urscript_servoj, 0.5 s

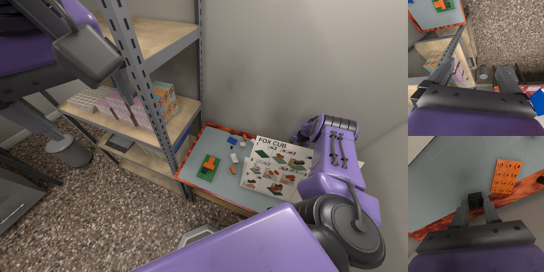R joints 94 53 -11 45 26 -56 16, 381 -710 33, 0 0 -100, 88 48 0, 35. L joints 161 27 78 98 87 135 -135, 328 78 621, 26 14 -96, -45 89 1, 94. Torso joints 826. Base. Camera 122 -26 756, 59 -21 -78, -34 -94 0
servoj([1.6351, 0.9182, -0.1893, 0.7801, 0.4480, -0.9817, 0.2783]) # right
rq_move(161) # right
servoj([2.8029, 0.4642, 1.3689, 1.7038, 1.5230, 2.3529, -2.3629]) # left
rq_move(0) # left
set_torso([0.826])
set_base([0.000, 0.000, 0.0000])

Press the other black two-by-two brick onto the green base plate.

servoj([1.6231, 0.9186, -0.1821, 0.7696, 0.4515, -0.9866, 0.2798]) # right
rq_move(255) # right
